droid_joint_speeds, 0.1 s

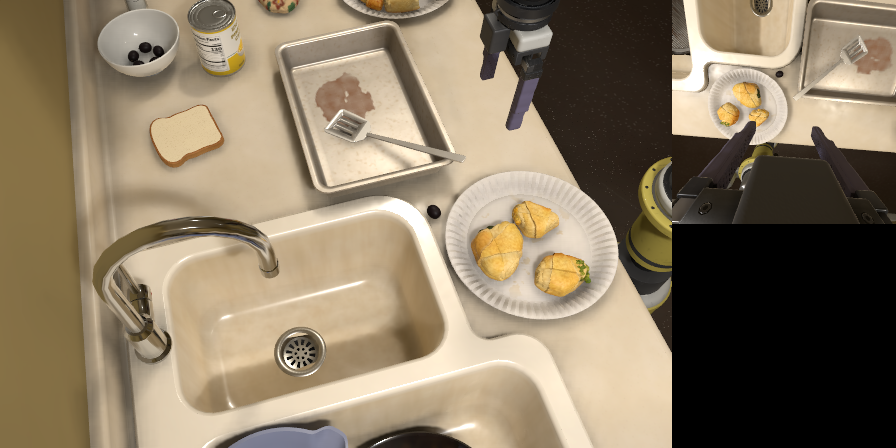R joints 14 5 7 81 0 87 -14, 367 -88 1151, 0 0 -100, 0 -100 0, 80. Camera 701 419 1797, -10 -50 -86, -97 25 -4

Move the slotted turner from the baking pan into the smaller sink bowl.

[0.00, 0.00, 0.00, 0.00, 0.00, 0.00, 0.00, 0.05]
